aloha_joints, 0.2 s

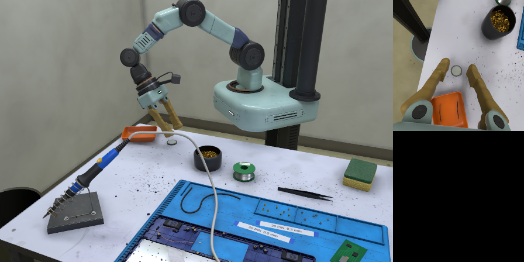R joints 4 46 86 21 75 31, 325 60 49, -37 38 -85, 71 70 0, 38. Torso joints 638. Camera 607 935 486, -34 -83 -44, -92 38 -1
[0.072, 0.796, 1.496, 0.374, 1.304, 0.539, 0.38, 0.638]

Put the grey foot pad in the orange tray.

[0.069, 0.812, 1.487, 0.375, 1.296, 0.539, 0.38, 0.638]
